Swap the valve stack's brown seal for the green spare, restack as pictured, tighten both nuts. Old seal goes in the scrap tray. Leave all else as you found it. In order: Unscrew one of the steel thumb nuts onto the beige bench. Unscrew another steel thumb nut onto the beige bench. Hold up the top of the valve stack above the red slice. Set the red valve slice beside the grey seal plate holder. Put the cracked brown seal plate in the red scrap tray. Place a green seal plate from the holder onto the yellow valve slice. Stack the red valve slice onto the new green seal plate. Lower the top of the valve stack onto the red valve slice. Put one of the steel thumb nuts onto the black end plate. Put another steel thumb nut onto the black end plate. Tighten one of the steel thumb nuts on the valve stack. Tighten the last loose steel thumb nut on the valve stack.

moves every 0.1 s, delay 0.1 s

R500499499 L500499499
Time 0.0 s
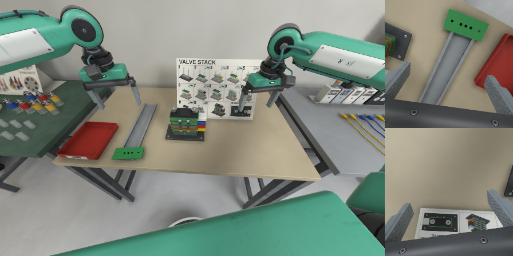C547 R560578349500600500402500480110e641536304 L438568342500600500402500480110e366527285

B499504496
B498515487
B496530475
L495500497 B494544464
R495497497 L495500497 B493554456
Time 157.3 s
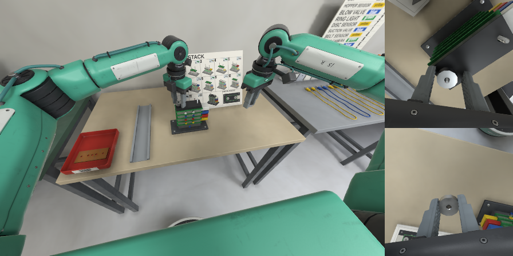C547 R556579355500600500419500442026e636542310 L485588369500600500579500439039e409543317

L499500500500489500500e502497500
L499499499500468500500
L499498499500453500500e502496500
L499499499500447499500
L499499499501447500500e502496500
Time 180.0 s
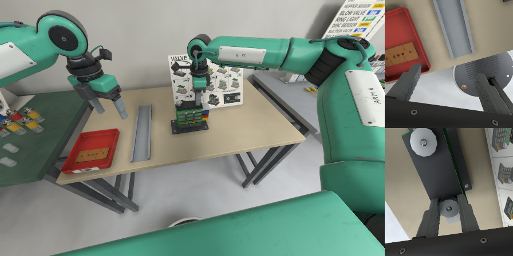C547 R506588372500600500505500600026e594531338 L435570331500600500596500472080e361537282

R503499498499558500500
R503499498499557499500
R503499497499558500500
R502499497499557500500e497490498
R502499497499557500500
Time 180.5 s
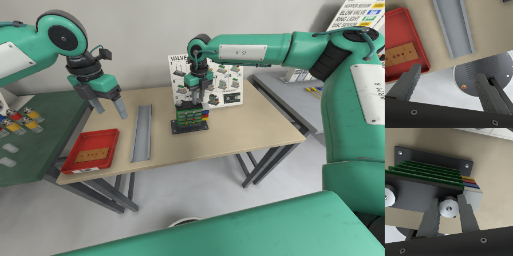C547 R507588372500600500589500545026e593527336 L435570331500600500596500472080e361537281

R502499497499557500500
R502499497499558500500
R501499497499558500500e495488497
R501498497499557500500
R500498497500557500500
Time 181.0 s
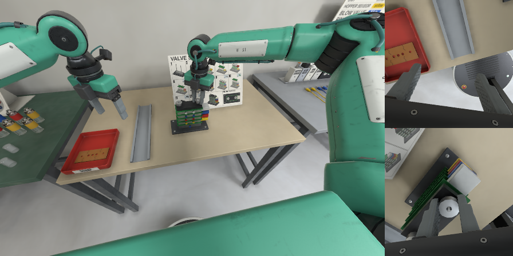C547 R507588372500600500583500444026e592521335 L435570331500600500596500472080e360537282

R500498497500557500500
R500498497500558500500e493487496
R500498498500553500500
R500498498500533500500
R500498498500513500500
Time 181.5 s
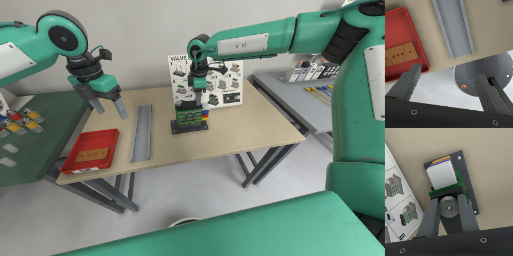C547 R507588372500600500499500400026e589514332 L435570331500600500596500472080e360537282

hold
hold
R499498498500499500513
hold
hold
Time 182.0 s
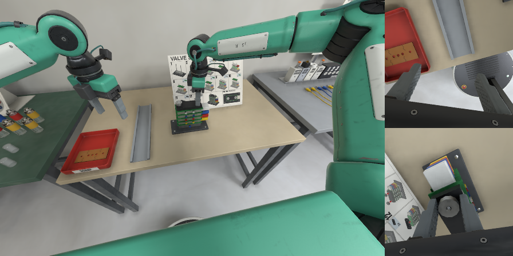C547 R507588372500600500494500400039e589513332 L435570331500600500596500472080e360537282

hold
R501500500500496500500
R501500500500475500500
R501499499500453500500
R501499499500442500500e504514505
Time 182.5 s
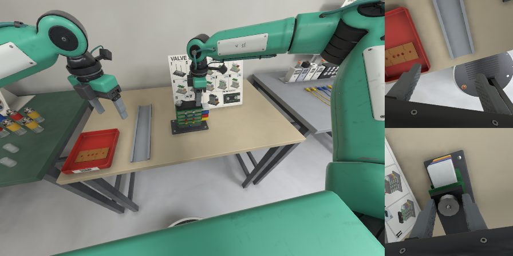C547 R507588372500600500519500402039e589514333 L435570331500600500596500472080e360537282

R501500499500440500500
R501500499500440500500
R501500499500440500500
R501499499500439500500e501511504
R501499499500440500500
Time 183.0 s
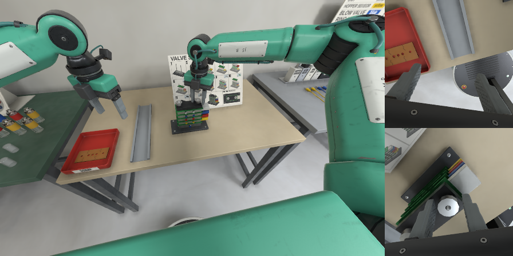C547 R507588372500600500596500473039e592522335 L435570331500600500596500472080e360537282

R500499498500440500500
R500500499500439500500
R501500499500439500500
R501499499500439500500e500509503
R501499499500440500500
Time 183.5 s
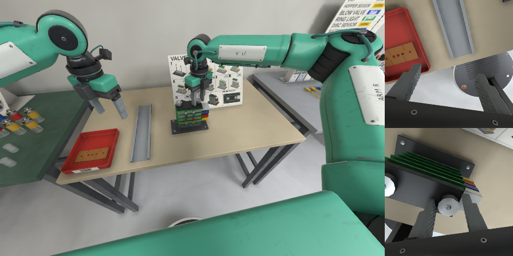C547 R507588372500600500566500575039e593528337 L435570331500600500596500472080e360537282

R500499499500439500500
R500500499499439500500
R501500499499440500500e499509503
R501499499500440501500
R500499499500439501500
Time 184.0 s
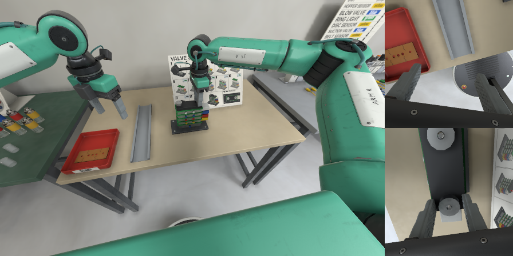C547 R507588372500600500462500593039e594533338 L435570331500600500596500472080e360537282

R500499499500439500500e499508502
R500499499500439500500
R500499498500440500500
R501500499500440500500
R501499499500441500500e498506502
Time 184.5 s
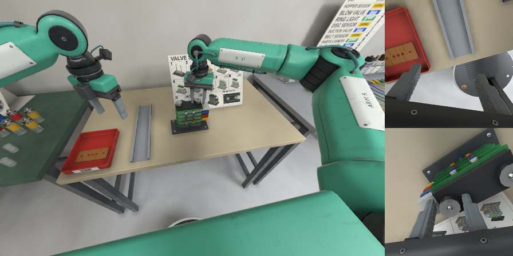C547 R507588372500600500400500506039e594537339 L435570331500600500596500472080e360537282

R500500499500444500500
R500499499500458500500
R501499499500473500461
R501499499500487500500
R500499499500496500500
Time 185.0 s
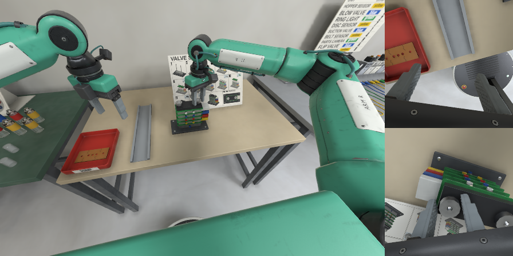C547 R507588372500600500424500435027e594540339 L435570331500600500596500472080e360537282

hold
R501499499500504500500
R501499499500524500500e498496500
R501499499500545500500
R501499500500555500500
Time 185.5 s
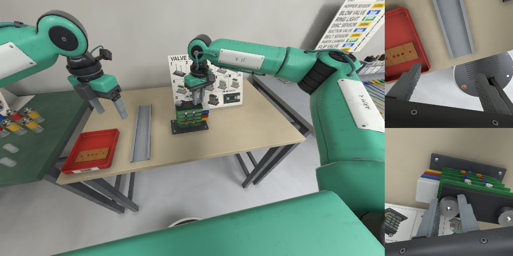C547 R507588372500600500412500453026e594539339 L435570331500600500596500472080e360537282

R501499500500557499500e498493499
R501499500500558499500
R502499500500558499500
R502499500500558499500
R502499500500558499500e498492499
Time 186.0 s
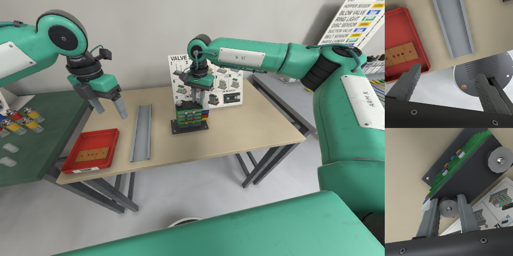C547 R506588372500600500415500553026e594536339 L435570331500600500596500472080e361537282

R503499499500558499500
R503499499500557499500
R503499499500558499500e496491499
R503499499499558499500
R503499498499558499500
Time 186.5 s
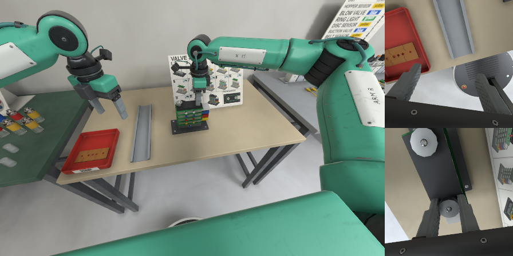C547 R506588372500600500505500600026e594532338 L435570331500600500596500472080e361537282

R503499498499557500500e497491498
R503499498499558500500
R503499497499557500500
R503499497499558500500
R502499497499558500500
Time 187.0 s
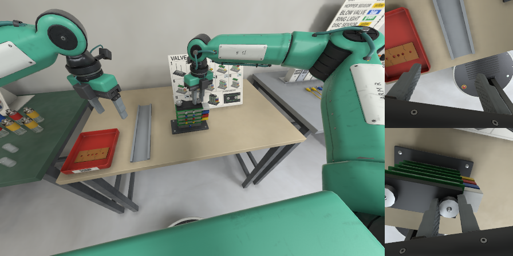C547 R507588372500600500589500545026e593527336 L435569331500600500596500472080e361537281

R502499497499558500500e496489498
R502499497499557500500
R501499496499557500500
R501499497499557500500
R500499497500558500500e494488497
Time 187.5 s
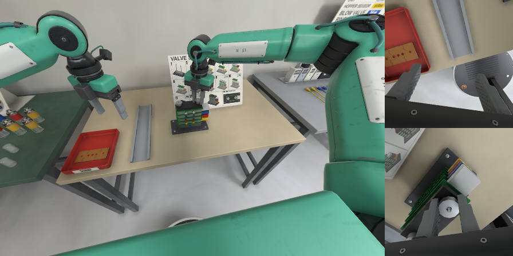C547 R507588372500600500583500444026e592522335 L435570331500600500596500472080e360537281

R500499497500557500500
R500499497500557500500
R500499497500553500500e493488496
R499499498500534501500
hold
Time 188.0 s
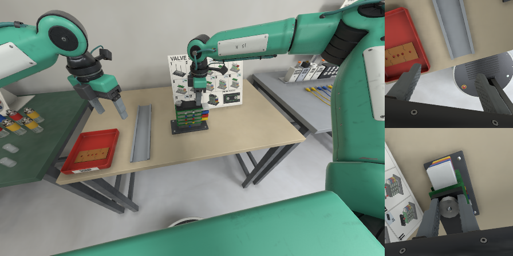C547 R507588372500600500499500400026e590515333 L435570331500600500596500472080e360537282

R499499498500502500500
hold
hold
R499499498500501501513
hold
hold
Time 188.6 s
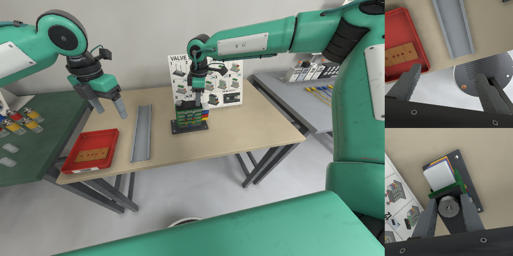C547 R507588372500600500494500400039e589513332 L435569331500600500596500472080e360537282

hold
R501499500500496500500
R501499499500475500500
R500499499500453500500
R501500499500441500500
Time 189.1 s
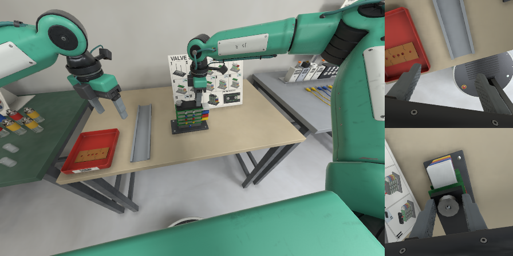C547 R507588372500600500518500402039e590515333 L435569331500600500596500472080e360537282

R501500499500439500500e502513505
R501500499500439500500
R500499499500440500500
R500500499500440500500
R501499499500439500500
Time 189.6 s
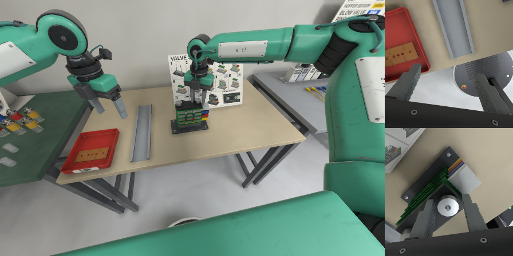C547 R507588372500600500596500472039e592522335 L435569331500600500596500472080e360537282

R501500499500439500500e501511504
R501499499500440501500
R500499498500439501500
R501500499500439500500
R501500499500440500500e499509503
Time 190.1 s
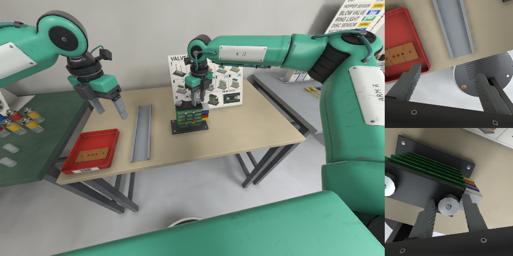C547 R507588372500600500566500575039e593528337 L435570331500600500596500472080e360537282

R500500499500440500500
R500500499500440500500
R500500499500439500500
R500500499500439500500e500508502
R500500499500439500500
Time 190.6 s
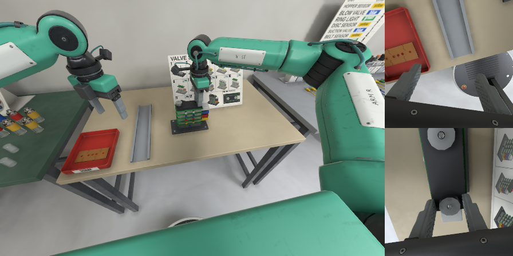C547 R507588372500600500462500593039e594533338 L435570331500600500596500472080e360537282

R500500499499439500500
R501500499499439500500e499508502
R501500499500440500500
R500500499500440500500
R500500499500441500500
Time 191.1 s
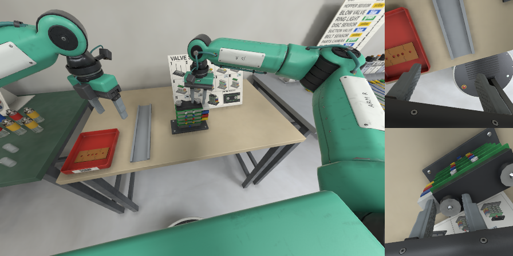C547 R507588372500600501400500506039e594537339 L435569331500600500596500472080e360537282

R500500499499444500500e498506502
R501500498499457500500
R501500498500473500461
R500500499500487500500
R499500499500495500500
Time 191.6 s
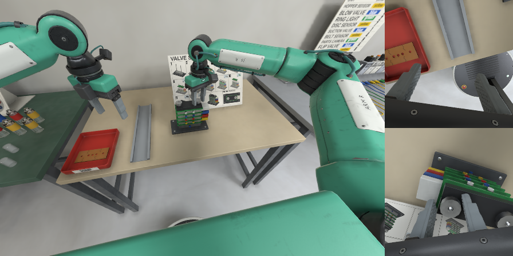C547 R507588372500600500424500435028e594540339 L435570331500600500596500472080e360537282

hold
R500500500500504500500
R500500500500524500500
R500500500501546500500
R500500500501556500500e499493499
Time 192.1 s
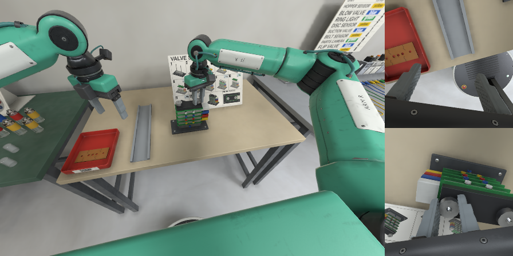C547 R507588372500600500412500452026e594540340 L435570331500600500596500472080e360537282

R501500501500559500500
R501500501500559500500
R502500501500559499500e498493499
R502500501500559499500
R503500500500559499500
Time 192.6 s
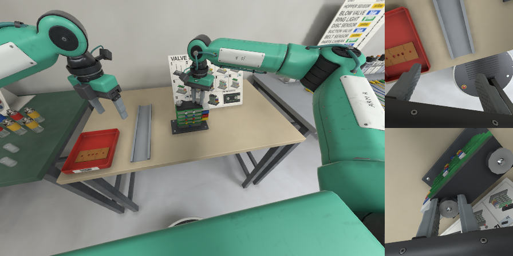C547 R506588372499600500415500552026e594536339 L435570331500600500596500472080e361537282

R503500500500559499500
R503500500500560499500e497491499
R504500499500559499500
R504500499500559499500
R504500498499559499500e498491498
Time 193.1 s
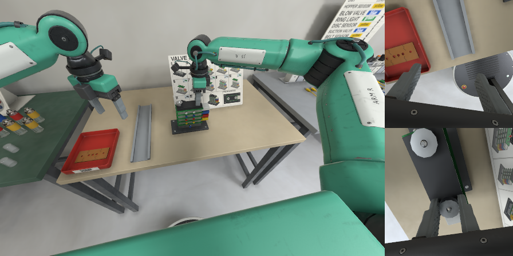C547 R506588372499600500504500600026e594532338 L435570331500600500596500472080e361537282

R504500498499559499500e497490498
R504500497499559499500e497491498
R503500497499559500500e498492498
R503500496499559500500
R503500496499559500500
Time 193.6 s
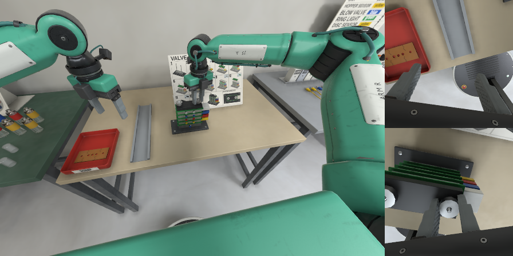C547 R506588372500600501589500545026e593527336 L435570331500600500596500472080e361537281

R502499496499559500500
R502499496499560500500e496488497
R501499496499559500500
R501499496499560500500
R500499496499560500500
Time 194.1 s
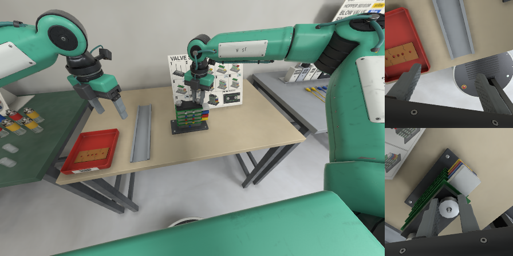C547 R507588372500600500584500445026e592521335 L435570331500600500596500472080e360537281

R500499496499557500500
R501499498500537500500
R501499499500516500500
hold
hold
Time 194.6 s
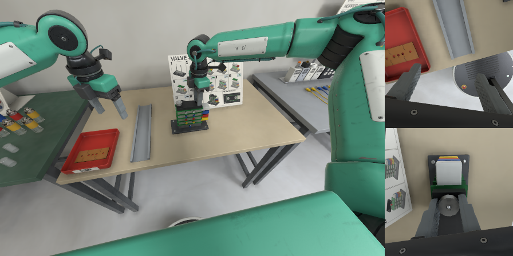C547 R507588372500600500535500406028e591518334 L435570331500600500596500472080e360537282

R502499498500501500522
hold
hold
hold
R500499500
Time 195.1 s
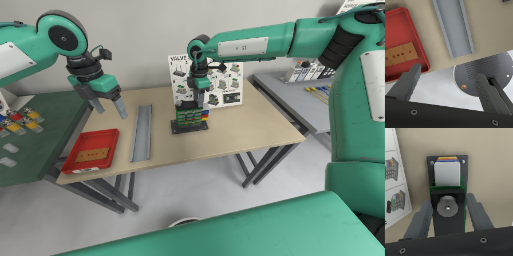C547 R507588372500600500534500406050e591517334 L435570331500600500596500472080e360537282

hold
R500498499
R500490499
R502480498500500500530
R508472497e505487492
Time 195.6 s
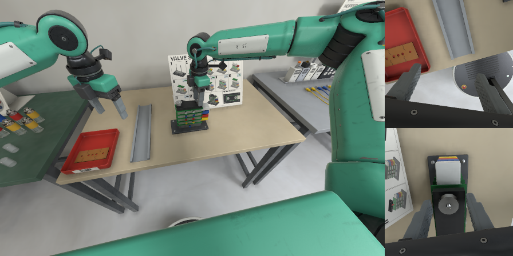C547 R507586372500600500534500406050e591517333 L435570331500600500596500472080e360537282

R517469495
R531476491
R544486488
R552492487
R555494486
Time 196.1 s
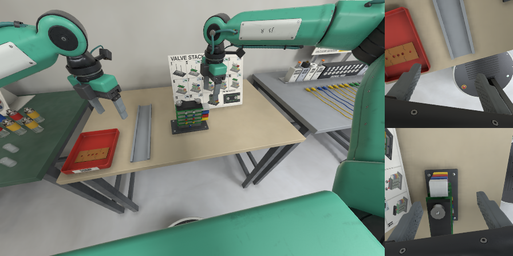C547 R522574368500600500534500406080e602512326 L435570331500600500596500472080e360537282

R555494485
R555494484
R555494485e542512470
R555494485e539514469
R550495486e533515471
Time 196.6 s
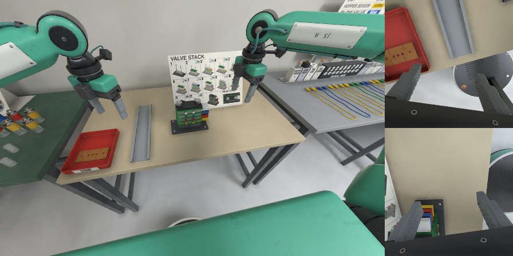C547 R551572361500600500534501406080e627518311 L435570331500600500596500472080e360537282

R542496488
R529496492
R517498495
R508499497
hold
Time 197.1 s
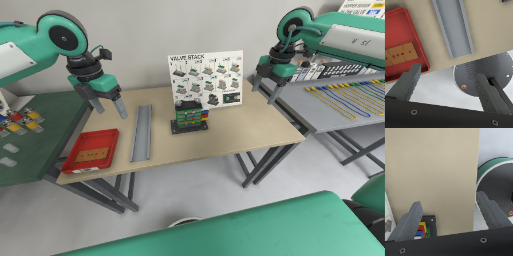C547 R567570357500600500534500406080e640525299 L435570332500600500596500472080e360537282

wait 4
R499499499
R498499499
hold
hold
R500499499
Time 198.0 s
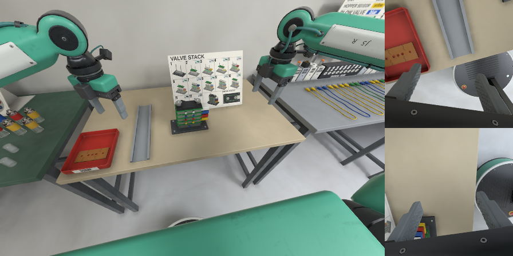C547 R567570357500600500534500406080e640525299 L435570332500600500596500472080e360537282

hold
hold
hold
hold
hold
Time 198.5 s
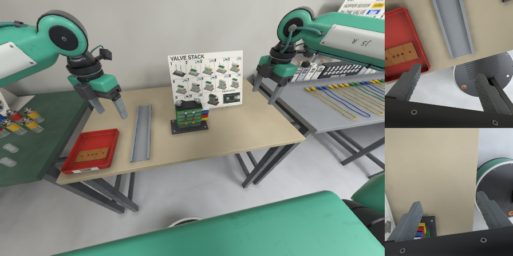C547 R568570357500600500534500406080e640525299 L435570332500600500596500472080e360537282

hold
hold
hold
hold
hold
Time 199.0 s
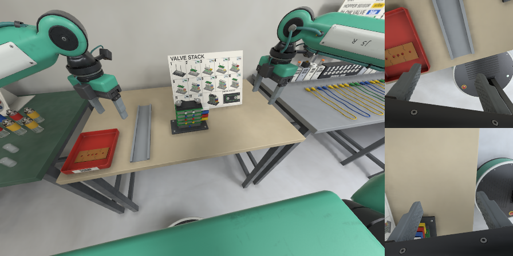C547 R568570357500600500534500406080e640525299 L435570332500600500596500472080e360537282

done
